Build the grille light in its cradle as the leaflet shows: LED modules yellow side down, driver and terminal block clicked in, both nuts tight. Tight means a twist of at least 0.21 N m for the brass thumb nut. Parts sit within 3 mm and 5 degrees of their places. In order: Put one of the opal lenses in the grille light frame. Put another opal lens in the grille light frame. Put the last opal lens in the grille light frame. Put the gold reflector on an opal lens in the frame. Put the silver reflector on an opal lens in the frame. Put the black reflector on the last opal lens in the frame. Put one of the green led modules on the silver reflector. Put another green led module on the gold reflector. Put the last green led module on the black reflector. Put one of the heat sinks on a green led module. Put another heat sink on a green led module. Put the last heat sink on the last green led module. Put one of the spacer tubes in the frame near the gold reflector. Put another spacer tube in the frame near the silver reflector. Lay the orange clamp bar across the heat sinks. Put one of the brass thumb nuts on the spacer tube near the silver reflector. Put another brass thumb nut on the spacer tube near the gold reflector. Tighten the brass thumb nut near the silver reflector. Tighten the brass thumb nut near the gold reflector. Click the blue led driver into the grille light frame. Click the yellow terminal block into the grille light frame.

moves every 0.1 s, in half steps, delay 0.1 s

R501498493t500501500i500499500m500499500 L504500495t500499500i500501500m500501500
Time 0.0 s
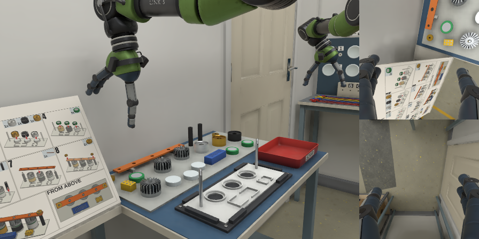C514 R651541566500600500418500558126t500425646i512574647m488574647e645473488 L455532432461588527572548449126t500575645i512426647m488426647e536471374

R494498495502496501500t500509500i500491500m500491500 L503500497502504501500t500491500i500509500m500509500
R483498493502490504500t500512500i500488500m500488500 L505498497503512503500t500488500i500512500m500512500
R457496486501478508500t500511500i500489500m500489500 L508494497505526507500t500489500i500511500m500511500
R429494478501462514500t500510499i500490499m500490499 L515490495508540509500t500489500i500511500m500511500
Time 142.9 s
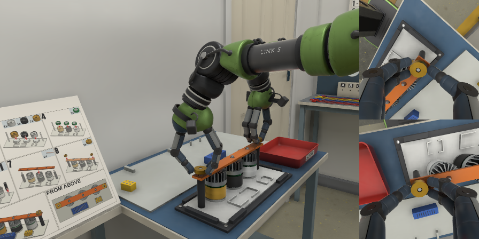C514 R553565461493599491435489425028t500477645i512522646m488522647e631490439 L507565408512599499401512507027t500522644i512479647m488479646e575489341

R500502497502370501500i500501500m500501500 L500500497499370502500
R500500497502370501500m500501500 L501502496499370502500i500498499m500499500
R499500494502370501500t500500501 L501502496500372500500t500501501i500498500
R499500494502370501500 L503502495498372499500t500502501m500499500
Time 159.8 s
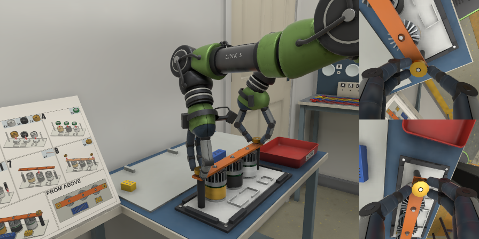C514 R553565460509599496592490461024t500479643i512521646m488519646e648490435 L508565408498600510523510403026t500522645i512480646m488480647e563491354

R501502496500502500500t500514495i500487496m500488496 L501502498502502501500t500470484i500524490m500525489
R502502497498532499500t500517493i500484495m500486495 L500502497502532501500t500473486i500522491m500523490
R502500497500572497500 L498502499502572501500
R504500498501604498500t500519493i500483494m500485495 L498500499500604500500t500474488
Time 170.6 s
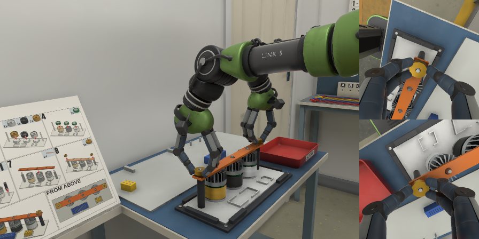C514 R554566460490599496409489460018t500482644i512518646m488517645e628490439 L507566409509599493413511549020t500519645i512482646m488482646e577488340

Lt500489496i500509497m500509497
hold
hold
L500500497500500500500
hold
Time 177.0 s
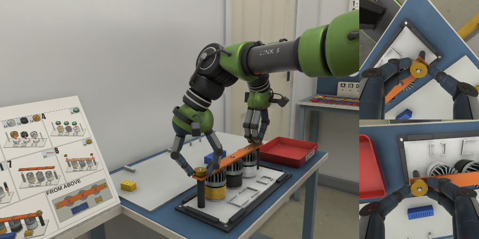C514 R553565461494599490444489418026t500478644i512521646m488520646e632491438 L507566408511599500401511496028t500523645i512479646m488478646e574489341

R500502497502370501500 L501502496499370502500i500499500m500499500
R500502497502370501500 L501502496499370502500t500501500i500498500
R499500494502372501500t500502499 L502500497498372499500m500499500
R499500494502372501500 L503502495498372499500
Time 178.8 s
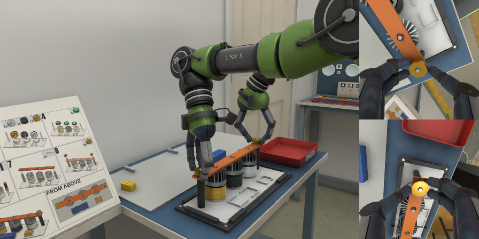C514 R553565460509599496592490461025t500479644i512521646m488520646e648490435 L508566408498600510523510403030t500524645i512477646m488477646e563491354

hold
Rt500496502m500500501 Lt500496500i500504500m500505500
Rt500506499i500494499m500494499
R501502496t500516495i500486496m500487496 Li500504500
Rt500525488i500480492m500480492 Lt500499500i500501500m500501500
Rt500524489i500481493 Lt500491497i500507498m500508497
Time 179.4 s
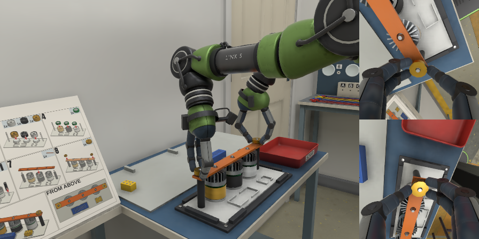C514 R553566460509599495592490461020t500481644i512519646m488517645e648490435 L508566408498600510523510403024t500521645i512480646m488480647e563491354

Rt500524489i500479492m500481493 Lt500482493i500513495m500514495
R502500497500514500500t500524489m500480492 L501502498500514500500t500479491i500516494m500517494
R502500497501552498500t500525488i500478491 L500500497502552501500
R502500497501588498500 L498500499502590501500i500516494m500516494
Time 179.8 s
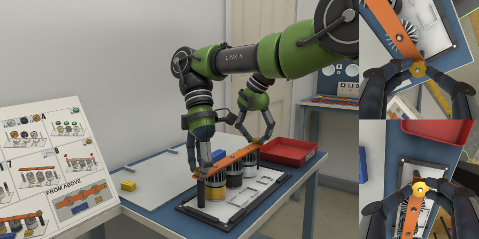C514 R553566460509599495589489457019t500482643i512518646m488516645e648490435 L507566408498600510518510402019t500518644i512482646m488482646e563491354

R502500497501614498500i500478491 L498500499500614500500t500480491i500517494m500517494
R502500497502626501500t500527487i500476490m500479491 L498500499500624500500i500516494
R502500497502632501500 L498500499500628500500
R502500497503632500500i500477490 L498500499502630501500t500477489i500518493m500518492
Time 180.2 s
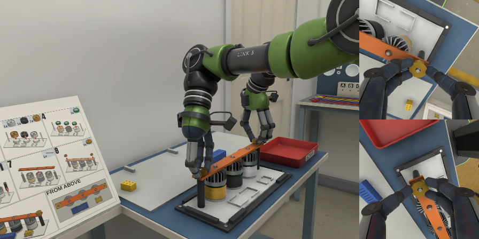C514 R553566461505599490542489410018t500482643i512518646m488516645e644490437 L507566408506599509453511413018t500518644i512482646m488483646e566490350

R503500495501632498500 L498500499502630501500t500478490i500517493m500518493
R503500495501632498500 L501500498502630501500t500479490m500517493
R503500495501632498500 L501500498502630501500t500479491i500516494
R502500494501630498500 L501500498502630501500
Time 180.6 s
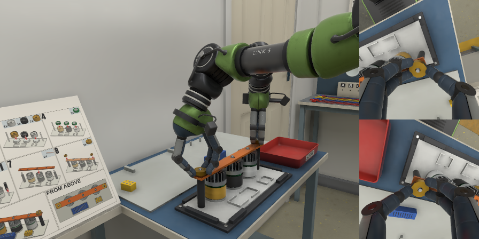C514 R553566461495599490464489407018t500482643i512518646m488516645e637491438 L507566409511599502404511473018t500518644i512483646m488483646e571490344

R502500494500626497500 L501500498502626501500
R502500494498618499500t500526487m500480491 L501500498503618500500t500480492m500516494
R502500494498584499500 L498500499503582502500
R501500496498544499500 L500500497503542502500t500481492
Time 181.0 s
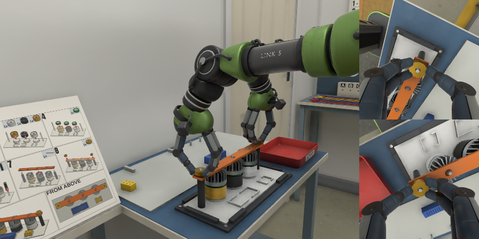C514 R554566461490599496411489456018t500482643i512518646m488516645e629490439 L507566409510599494412512545018t500518644i512482646m488483646e576488340

Li500516494
R501500496
L498500496501500498500t500483493i500515495m500515494
Li500514495
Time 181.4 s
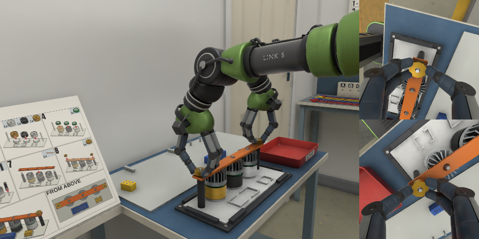C514 R554566460490599497406489467018t500482643i512518646m488516645e628490439 L507566409508599494417510555018t500518644i512482646m488483646e577488340

hold
L501500496500500500500
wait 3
R501500496500498500500t500523489i500479491m500481492 L501500496501496498500t500485494i500513495m500514495
R501500496500490500500t500511496i500490497m500491497 L501500496501488498500t500493498i500506498m500506498
R500500497500456500500t500499500i500501500m500501500 L499500494501456498500t500501500i500499500m500499500
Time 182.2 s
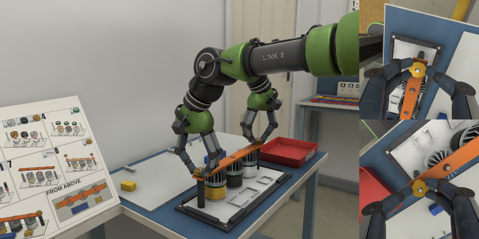C514 R554566460490599496406489467018t500482643i512518646m488516645e628490439 L507566409508599493417511555019t500518644i512482646m488482646e577488340

R500500497500420500500t500498500i500502500m500502500 L499500494501420498500t500502500i500498500m500498500
R498500499502392501500t500498500i500502500m500502500 L499500494500390500500t500502500i500497500m500497500
R498500499502378501500 L499502494499376502500t500502500i500497500
R498500499503372500500m500501500 L501502496499372502500m500498500
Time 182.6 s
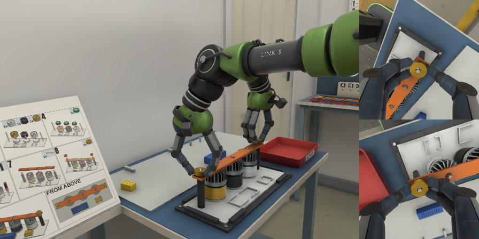C514 R553566460492599492427489433024t500478644i512520646m488518646e630490439 L507566408512599498402512519024t500521645i512480646m488480646e575489340

R500500497503370500500 L501502496499372502500
R500500497502370501500 L501500496499370502500
R500502497502370501500 L501500496499370502500t500501500i500499500m500498500
R498502496502370501500t500502500 L502502497500370500500
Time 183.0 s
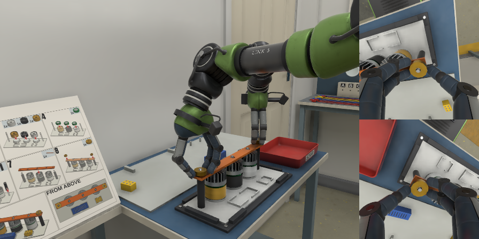C514 R553566460500599489496489401025t500478644i512521646m488519646e638491438 L507566408509599506418511444027t500522645i512478646m488478647e570490345

R498502496502372501500 L503502495498372499500t500502500i500499500
R499500494500374503500 L502502497498376499500t500501501
R499500494500378503500t500502499 L503500495498380499500t500501501i500499500
R498500496500406503500 L503502495498406499500
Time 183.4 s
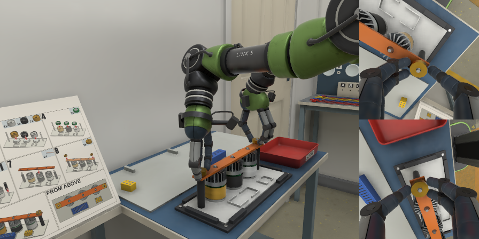C514 R553566460509599492568488427024t500479644i512521646m488519646e645490437 L507566408501599510481511402030t500524645i512477646m488477647e565490352

R498500496500448503500t500503499 L501500496500446497500
hold
hold
Rm500498499 L501502498500500500500
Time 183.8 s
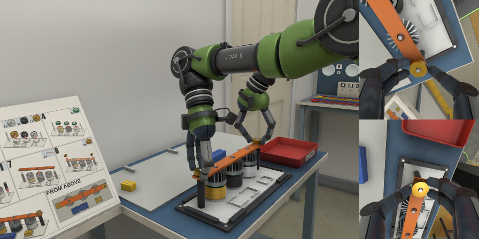C514 R553566461510599496591490461024t500480643i512521646m488520646e648490435 L507566408498600510523510403031t500524646i512476646m488477647e563491354

hold
hold
Rt500499501i500501501m500501501 Lt500499500m500501500
R501500496500498500500t500496502i500496501m500502501 L501502496t500495500i500504500m500505500
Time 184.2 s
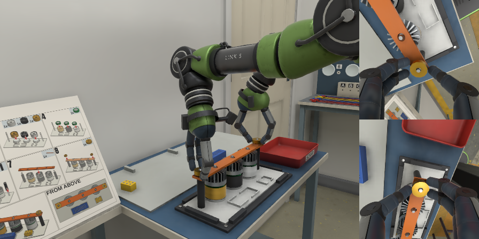C514 R553566461510599496591490461024t500480644i512521646m488520646e648490435 L508566408498600509523510403031t500524646i512476646m488477647e563491354

R501502496 Lt500495500
Rt500497501i500495500 Lt500495500i500504500m500505500
Rt500501500i500498499m500499500 Lt500500499i500504500m500505500
Rt500514495i500489496m500489497 Lt500501500i500504501m500500499
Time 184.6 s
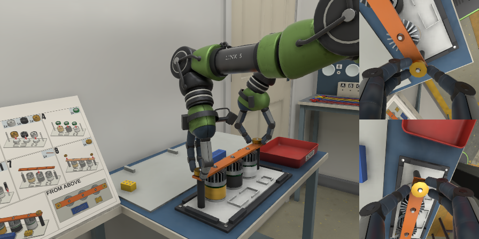C514 R553566460510599496592490462027t500476645i512518647m488522647e648490435 L508566408498600510523510403024t500521646i512480646m488480647e563491354

Rt500526489i500480492m500480493 Li500505500m500500499
Rt500526488i500478491m500479492 Lt500492498i500504499m500507498
Rt500519492i500482493m500484494 Lt500480492i500512495m500516495
Rt500520492i500481492m500483493 Lt500479491i500512494m500516495
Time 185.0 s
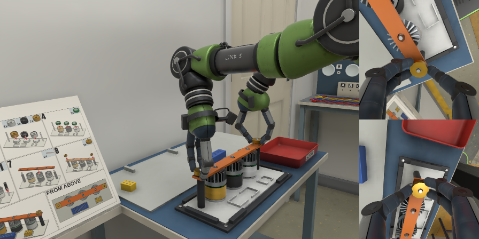C514 R553566461510599496592490462019t500481644i512516646m488518646e648490435 L508566408498600509523510403022t500521645i512483647m488482646e563491354

Rm500482493 Lt500478490i500515493m500517493
R499500494500526500500t500522490i500479491m500481492 L500500497502526501500t500478490i500516493m500518493
R501500496500566500500t500525488i500477490m500478491 L498500499502564501500
R501500496500600500500t500528486i500475488m500476489 L498500499502598501500
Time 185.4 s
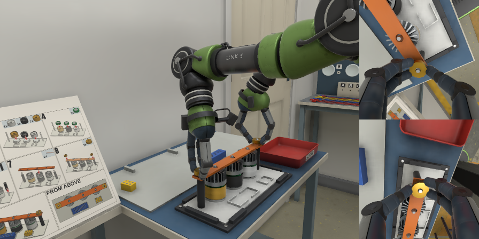C514 R553566461510599495588489454019t500481644i512516646m488518646e648490435 L508566408499599510515510402019t500519644i512483646m488482646e563491354

R501500496500620500500 L497500498500618500500t500475488i500518492m500521491
R501500496500628500500 L497500498500628500500t500473486i500521491m500523490
R501500496502632501500 L498500499500630500500t500470484i500523490m500525489
R501498496503632500500 L498500499500632500500
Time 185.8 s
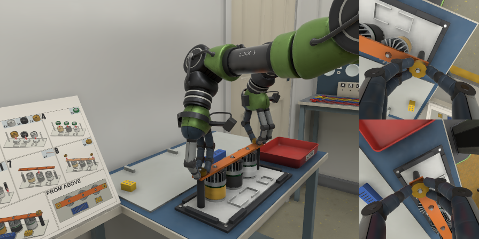C514 R553566461504599489537488408018t500481644i512515646m488518646e644490437 L507566408506599509448511415018t500518644i512483646m488483646e566490350

R501498496503632500500 L500500500502632501500
R501498496501632498500 L500500500502632501500
R501498496501632498500 L500500500502630501500
R501498496500632497500 L500500500502628501500
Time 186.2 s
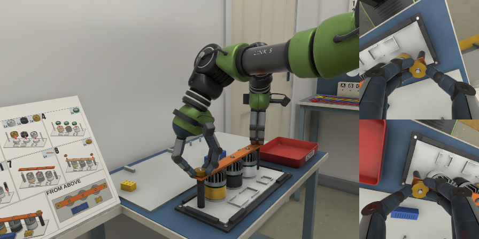C514 R554566460495599490459489409018t500481644i512515646m488518646e636491438 L507566408511599501403511479018t500518644i512483646m488483646e571489343

R501498496500628497500 L502500501502626501500
R501498496501612498500 L500500500504610501500
R501498498501572498500 L500500500503572502500
R501498498
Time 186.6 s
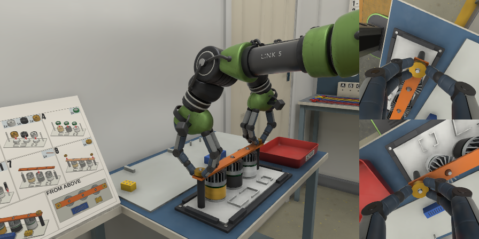C514 R554566460490599496409490459018t500481644i512515646m488518646e629490439 L507566409510599494413512548018t500518644i512483646m488483646e576488340

L500498497502510501500
hold
hold
hold
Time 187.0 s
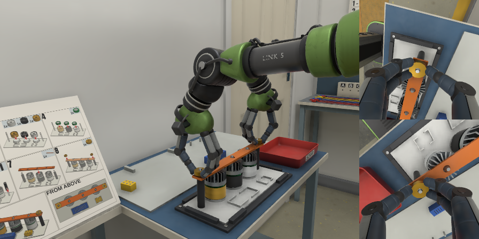C514 R554566460490599497406490467018t500481644i512515646m488518646e627490439 L507566409509599494417511555018t500518644i512483646m488483646e577488340

R502500497 Lt500472485i500524489m500526488
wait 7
R501500498500498500500t500524489i500479491m500479491 L500500497500498500500t500476489i500520491m500522491
R501498498500490500500t500510496i500491497m500491497 L500500497500490500500t500489496i500509497m500510497
R500498500500458500500t500499500i500501500m500501500 L501500496500458500500t500501500i500499500m500499500
R500498500500420500500t500498500i500502500m500502500 L499500494500420500500t500502500i500498500m500498500
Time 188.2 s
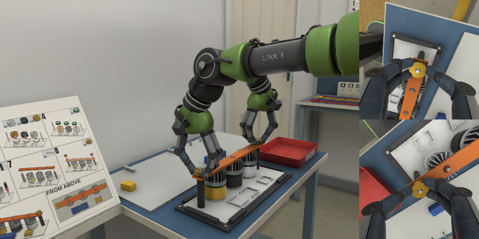C514 R554566460490599496407490465019t500481644i512516646m488518646e628490439 L507566409509599494416511553018t500518644i512483646m488482646e577488340

R500500500500392500500t500498500i500502500m500503500 L499500494500392500500t500502500i500497500m500497500
R498500499500378500500 L499500494500378500500t500502500i500497500
R498500499500372500500i500500499 L501502496499372502500
R500500497502370501500 L502502494499370502500
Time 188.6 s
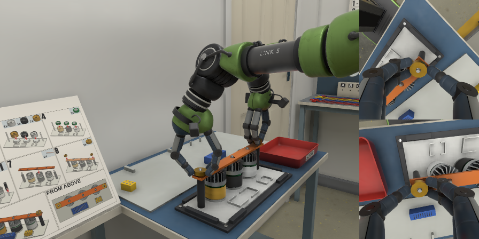C514 R553566460494599491440489420025t500478644i512519647m488521646e632490438 L507566408512599500401512500025t500522645i512480646m488479647e574489341

R500500497502370501500 L502502494499370502500
R500502497502370501500 L501500496499372502500i500498500m500498500
R498502496502370501500 L501502496498372499500t500501501
R498500496500372503500 L502502494498372499500i500498500
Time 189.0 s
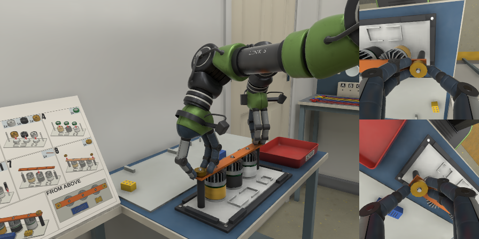C514 R553566460503599489516489402026t500477644i512519646m488521646e640490438 L507566408507599508430511429027t500523645i512479646m488478647e569490347

R498500496500376503500 L502502497498374499500t500501501
R499500494500380503500 L503500495498378499500t500501500
R498500496500406503500 L503500495498406499500
R498500496500446503500 Lt500501500
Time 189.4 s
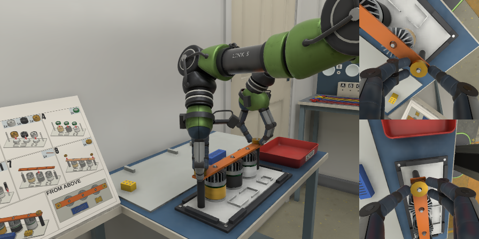C514 R553566460510599493580488441026t500477644i512519646m488521646e646490436 L507566408499599511500511401030t500524645i512477646m488477647e564491353

L501502496501480498500
Rt500502500
Ri500499500
Rt500499501i500501501m500501501 Lt500499500m500501500
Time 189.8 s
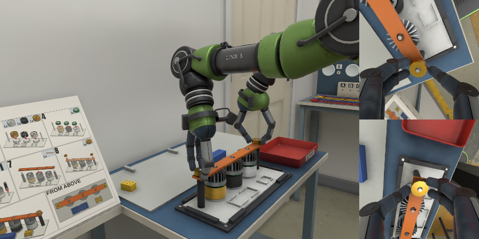C514 R553566460510599496592489461026t500478644i512519646m488521646e648490435 L508566408498599510523510403031t500525645i512477646m488477647e563491354

Rt500497502m500496501 Lt500495500i500505500m500505500
Ri500501500
Rm500495500 Lt500495500m500505500
Rt500501500i500499500m500499500 Lt500499500i500505500m500501500
